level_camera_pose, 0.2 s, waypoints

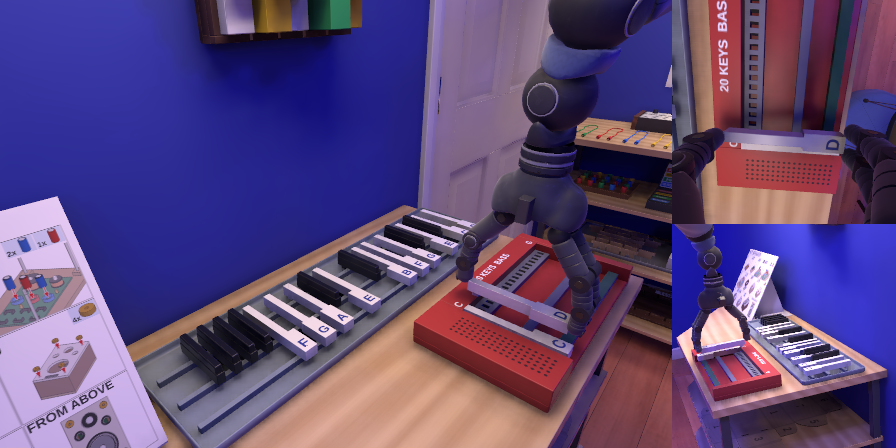R 246 352 507, -1 100 1, 73 2 -68, 139, tips 0 -81 177, 15 80 179, -15 81 179. Base. Camera 438, -1 43 90, 100 3 0
R561588377499600501573502432139t500500500i500500500m500500500 B500500500

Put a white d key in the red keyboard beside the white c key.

R564589376500600500573500432124t500509502i500494501m500493502
